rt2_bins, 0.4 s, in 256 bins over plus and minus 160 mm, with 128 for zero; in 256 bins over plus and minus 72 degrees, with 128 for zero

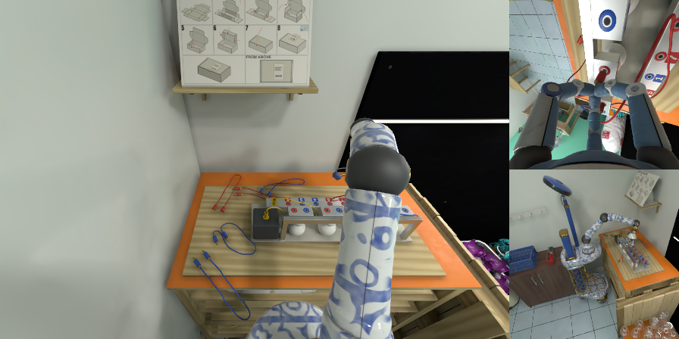R 493 -232 1068, -34 -21 -92, 83 -53 -19, 0, tips 0 -6 134, 5 4 134, -7 5 135. Base. Head 0 40. Camera 25 151 1607, 76 0 -64, 0 -100 0

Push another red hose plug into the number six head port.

0 130 129 129 129 126 128 255 128 128 128 128 128 128 128 128 128 128 128 128 128 128
